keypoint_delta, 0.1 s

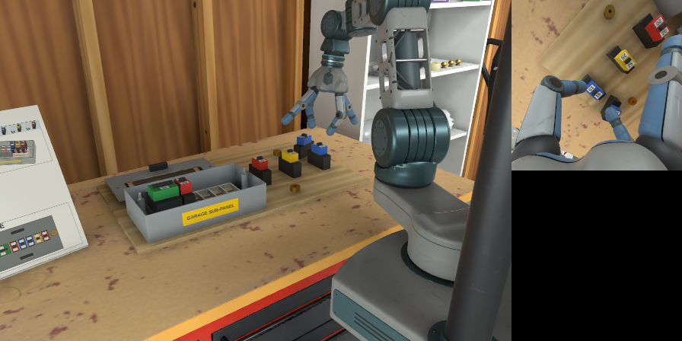R 173 349 1132, -14 99 -9, -54 0 84, 54, tips 0 -37 157, 124 0 138, 0 36 158, -124 0 138. Base. Camera 476, -1 39 92, 100 1 0

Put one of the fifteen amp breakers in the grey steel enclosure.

R499507500501499497497499505t500499500i500500500m500500500r499500500 B500500500
